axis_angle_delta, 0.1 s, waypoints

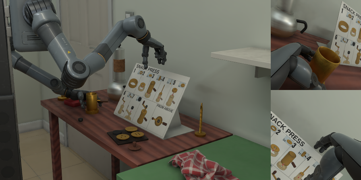R 561 -190 303, 10 1 -99, 92 38 10, 79, tips 17 -1 124, 28 94 125, 6 95 125, -13 41 66. L 321 97 42, 30 -83 -47, -94 -34 0, 90, tips 17 6 124, 28 -100 125, 6 -100 125, -13 -41 66. Base. Camera -4 -1684 616, 29 92 -27, 95 -30 0

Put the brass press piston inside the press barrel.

right position: 6.7 -7.6 0.2; rotation: -0.09 -0.83 0.55 2.9; gripper: 8.1; thumb: 0.0 -0.1 0.0; index: 0.0 0.1 0.0; middle: 0.0 0.0 0.0; ring: 0.0 0.0 -0.1
left position: 0.0 0.0 0.0; rotation: -0.72 -0.69 0.07 0.7; thumb: 0.0 0.0 0.0; index: 0.0 0.0 0.0; middle: 0.0 0.0 0.0; ring: 0.0 0.0 0.0
base: 0.0 0.0 0.0
